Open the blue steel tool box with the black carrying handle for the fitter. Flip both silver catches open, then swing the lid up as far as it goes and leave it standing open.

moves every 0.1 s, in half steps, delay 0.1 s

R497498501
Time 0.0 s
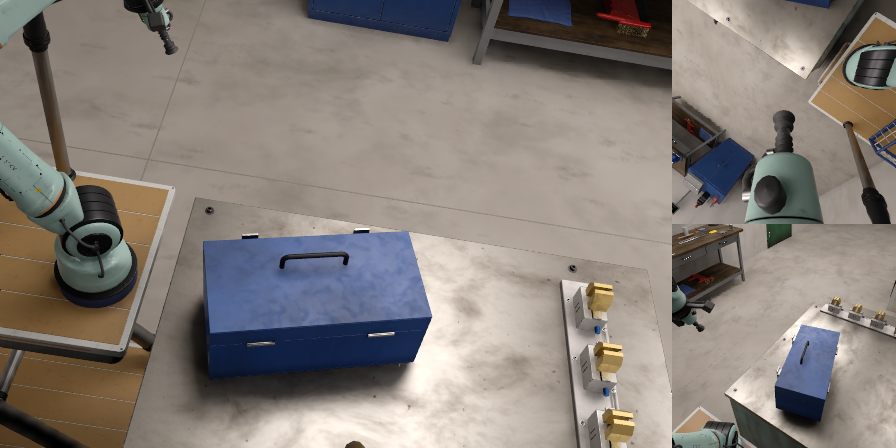C550 R455724528538592493424527441040e368722483

R512502495
R533510488500498500500
R556520480498496499500
R576526472498496499500
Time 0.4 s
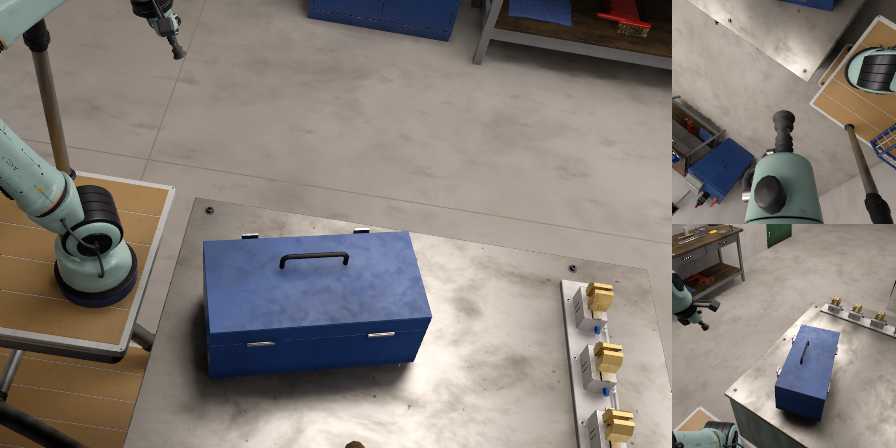C550 R462726525538592494425527439040e370720484

R587532469498496499500
R588536467499496497500
R586536466499494497500
R585538468
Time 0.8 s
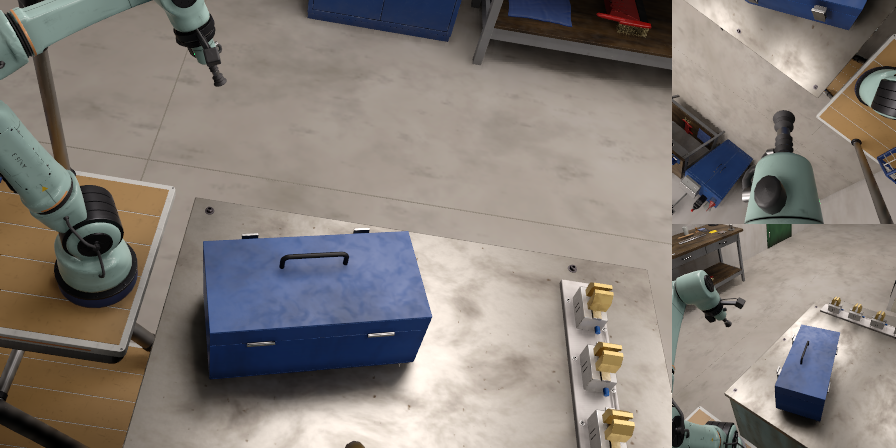C550 R482734518539592494427527437040e379716486

R585540468499496497500
R583540467499494497500
R576538472498494499500
R565536476498496499500
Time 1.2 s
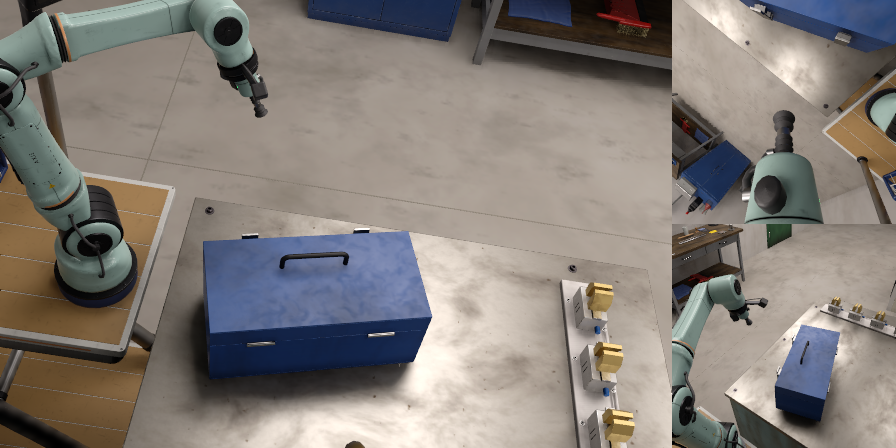C550 R500743510539592495430526434040e391713489

R549528481499498497500
R532518487
R517508493
hold
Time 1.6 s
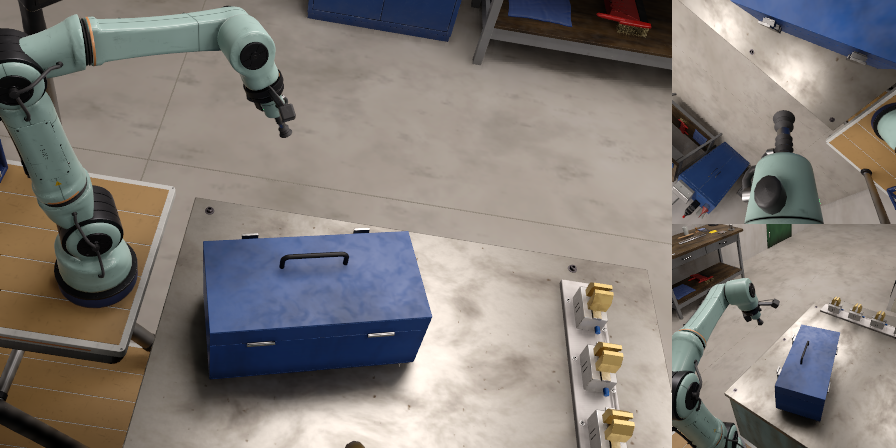C550 R509748507540591495431527433040e397711491

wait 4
R496498503
hold
hold
R500500500
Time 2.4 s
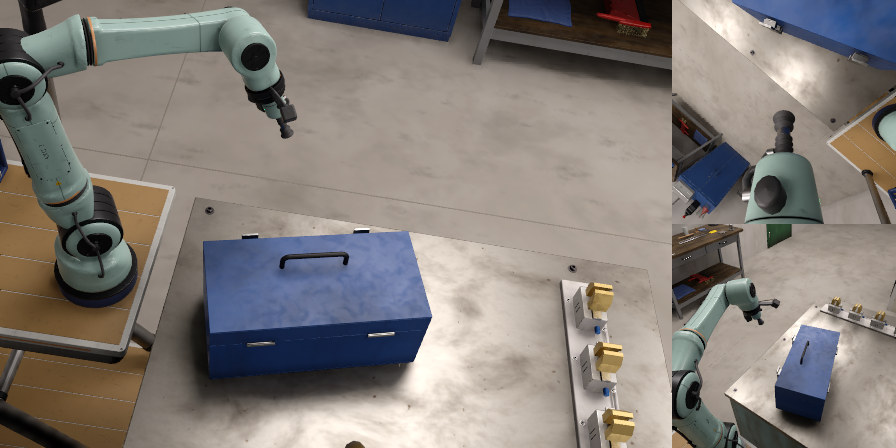C550 R509748507540591495431527433040e397711491

R517510493500498500500
R537524486500496500500
R560538477498496499500
R574548471498494499500
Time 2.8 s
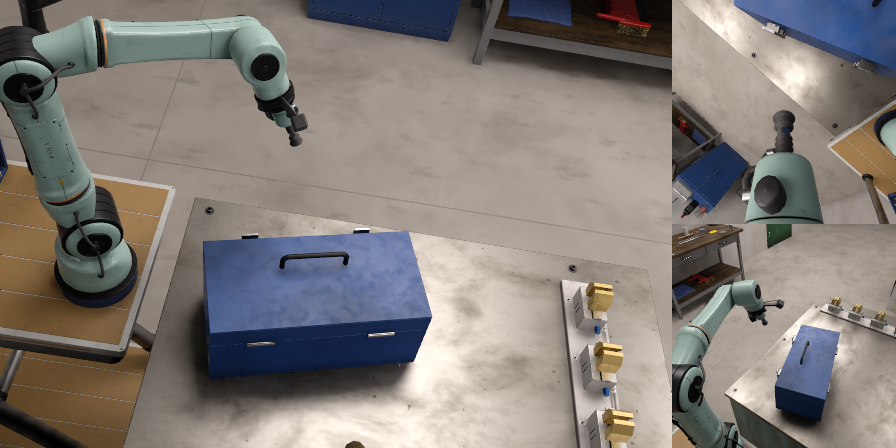C550 R517753504540591496433526431040e404710494

R579554470498494499500
R578556469499494497500
R577558471499494497500
R574558471498494499500
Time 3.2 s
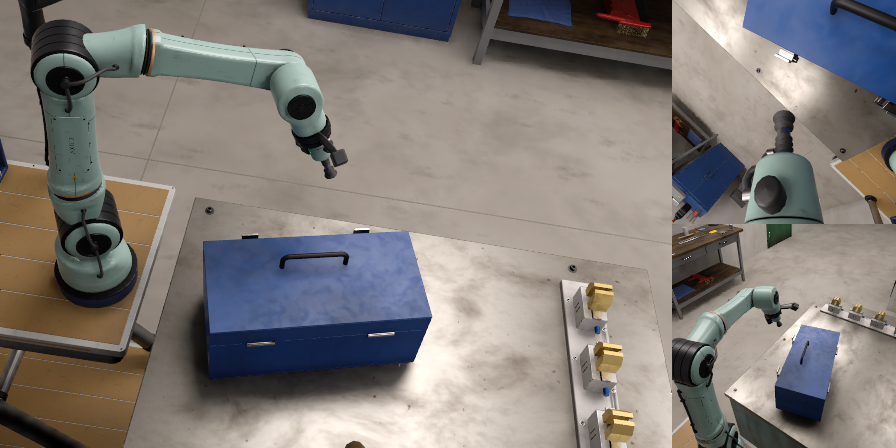C550 R535766497541591497436526428040e421710500

R569556473498494499500
R561552476499496497500
R549544481499496497500
R536534487
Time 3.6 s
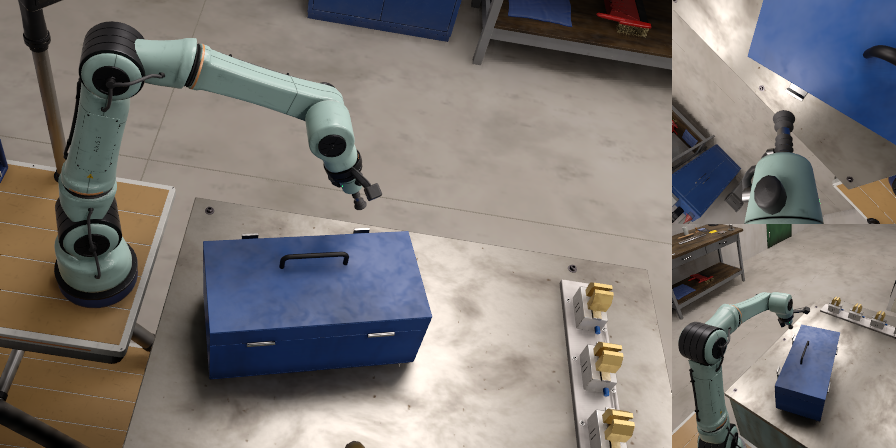C550 R549779491541591498439526425040e438712504

R517516493
R503504499
hold
hold
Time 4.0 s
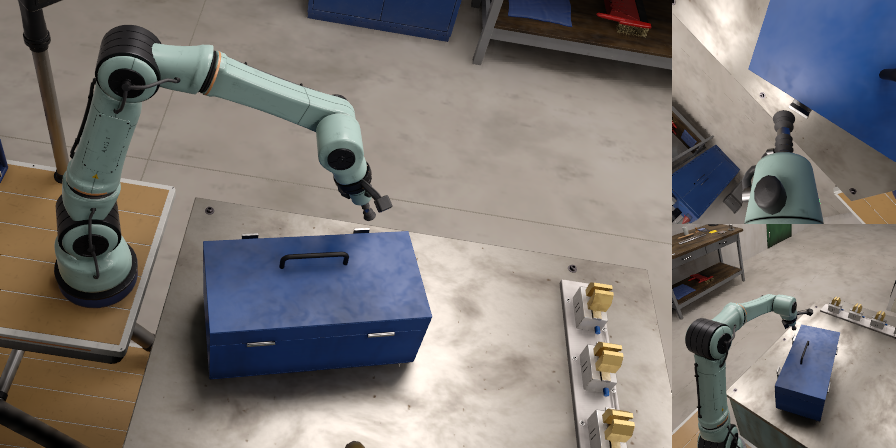C550 R552781490542591498439526425040e441713504

R495522502
R495546502
R497546501
R497532501
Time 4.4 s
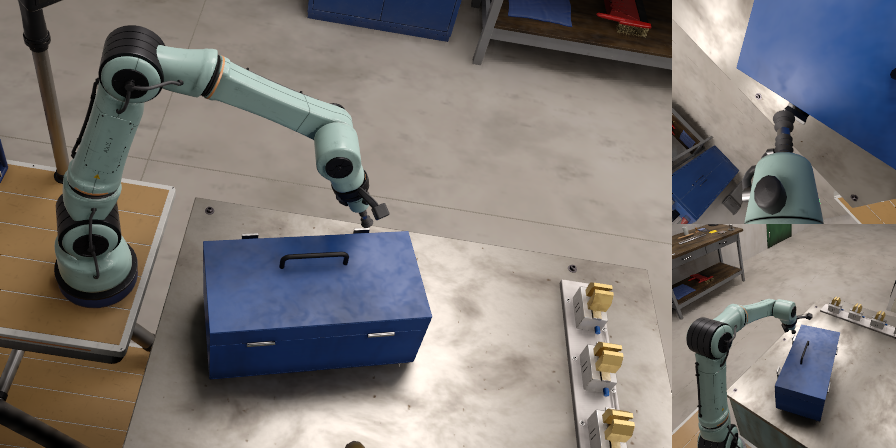C550 R552789490542591498439526425040e443714505

R495518509
R494510520
R491514534
R490522544
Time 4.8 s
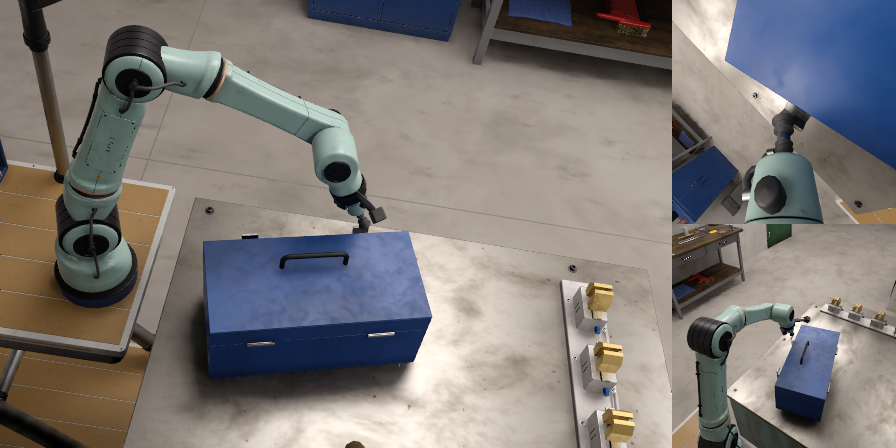C550 R551792495542591498439526425040e443714506

R489532542
R490538536
R493542526
R495542518
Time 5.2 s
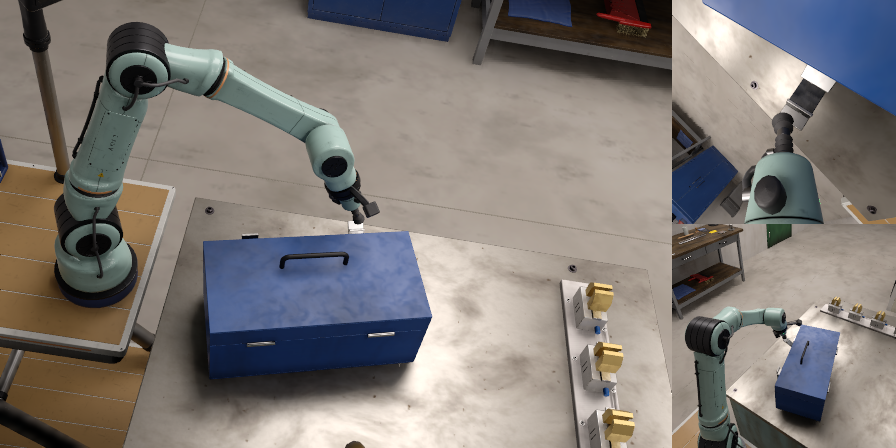C550 R550801503542591497439526425040e444715509

R496536512
R495524504
R496494500
R490462497
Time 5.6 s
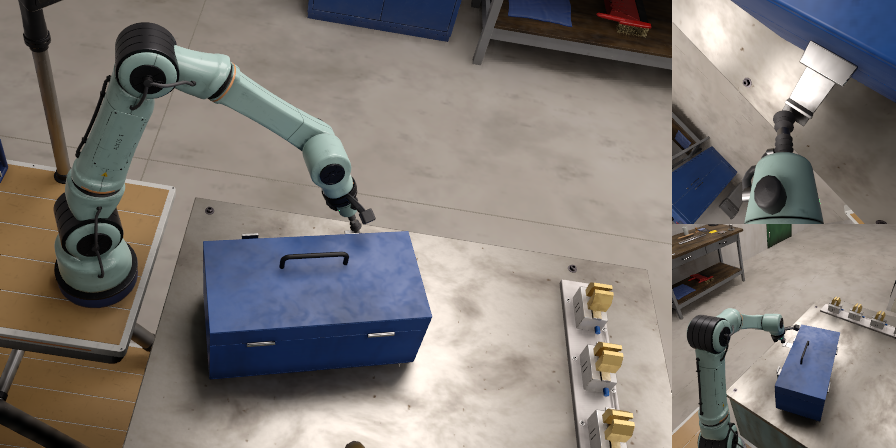C550 R549806504542591498439526425040e446715510

R474438493
R460426486497500501500
R446430478496500503500
R435440472
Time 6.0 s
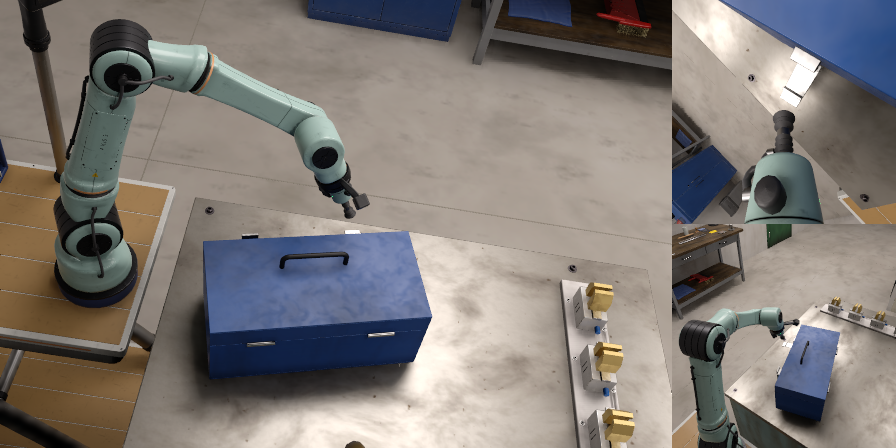C550 R541791501541591496439524424040e433712505

R428448469498500504500
R423456466
R421466465498500504500
R419474464496500503500
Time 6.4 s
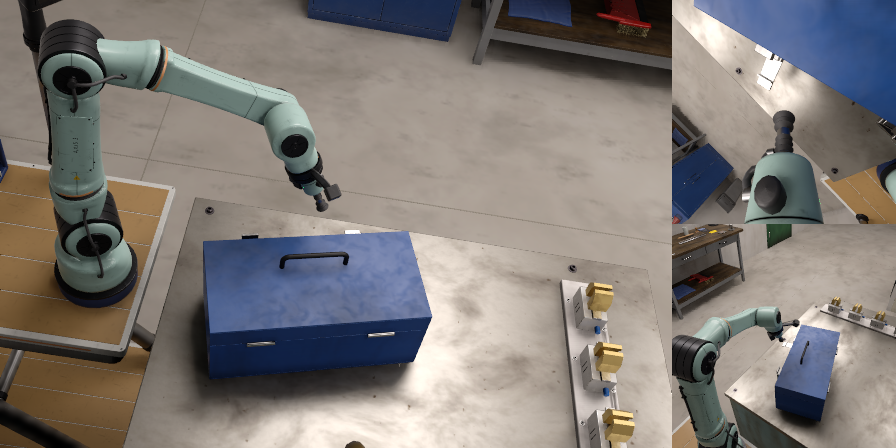C550 R525782493539592495439522424040e415710497

R417482465
R415488464498500504500
R421496465498500504500
R428502469e432514471
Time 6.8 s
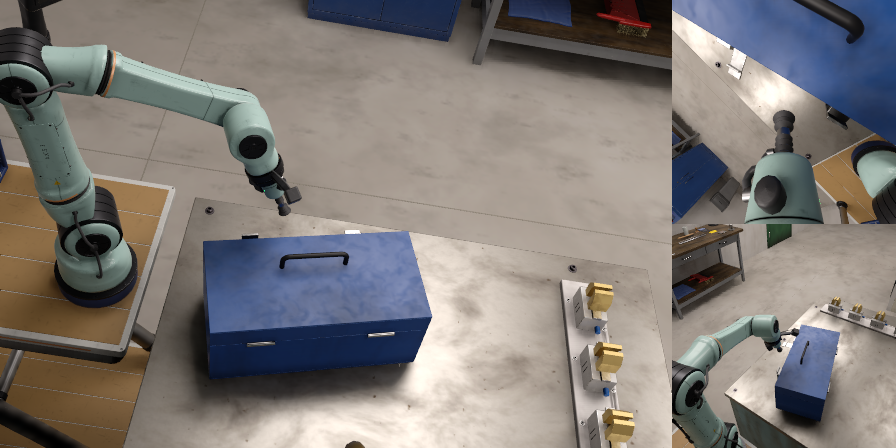C550 R507779486538592494439520424040e396711490

R441506475498500504500e445514475
R457508482
R476504490
hold
